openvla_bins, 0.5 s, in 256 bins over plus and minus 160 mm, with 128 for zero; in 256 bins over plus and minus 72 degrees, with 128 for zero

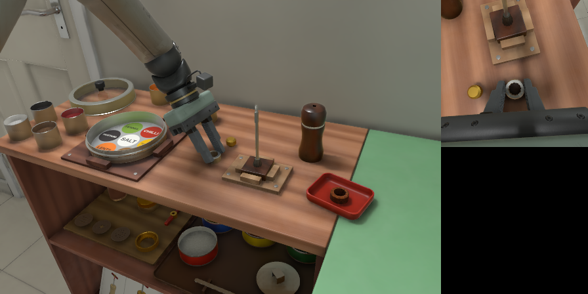R -15 12 792, 46 86 21, -60 47 -65, 30. Camera 462, -7 -83 -55

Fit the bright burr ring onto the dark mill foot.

126 93 106 128 129 129 0
